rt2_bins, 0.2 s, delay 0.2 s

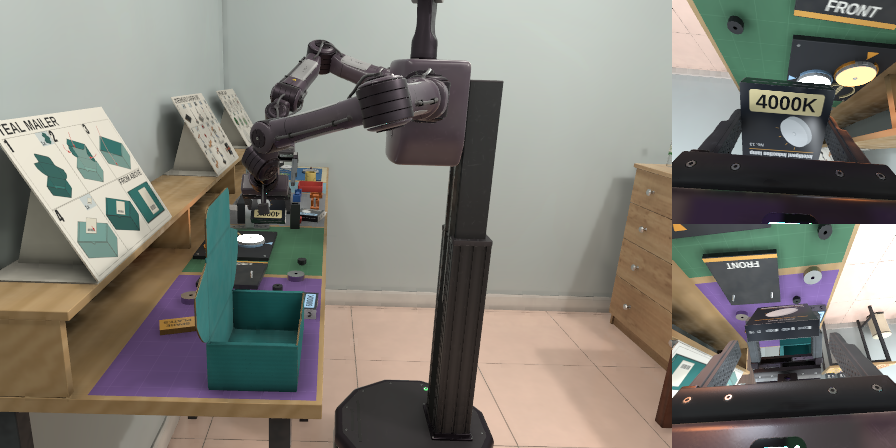R 452 116 231, -1 67 -74, -100 -1 0, 102. L 453 162 173, 0 -74 -67, 100 1 0, 88. Base. Camera 286 1475 504, -1 -96 -28, -100 0 3

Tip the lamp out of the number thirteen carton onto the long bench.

0 128 128 128 128 128 128 18 128 128 128 128 128 128 61 128 128 128
